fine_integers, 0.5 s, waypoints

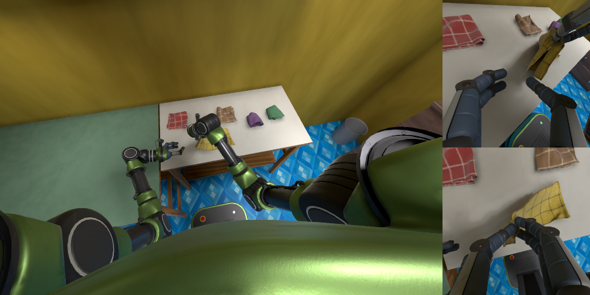R 546 16 148, 36 -11 -93, -14 -99 6, 0, tips 0 -8 146, 12 6 148, -12 5 148. L 517 151 107, 53 -63 -56, -64 -74 23, 32, tips 0 25 146, 12 -24 146, -12 -24 147. Base. Head -11 63. Camera 95 -11 853, 45 -9 -89, -19 -98 0
54615,1569,14793,29913,-1908,5734,0,0,-765,14613,1151,566,14783,-1152,483,14817,51676,15096,10682,22957,-7049,10646,3185,0,2510,14564,1152,-2375,14640,-1151,-2396,14655,0,0,0,-1917,10984

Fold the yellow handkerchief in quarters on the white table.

54580,1538,14819,29909,-1906,5718,0,0,605,14011,1151,-520,14292,-1151,-767,14223,51674,15111,10676,22957,-7046,10643,3192,0,2565,14575,1152,-2386,14634,-1152,-2393,14652,4,24,2,-1933,10984
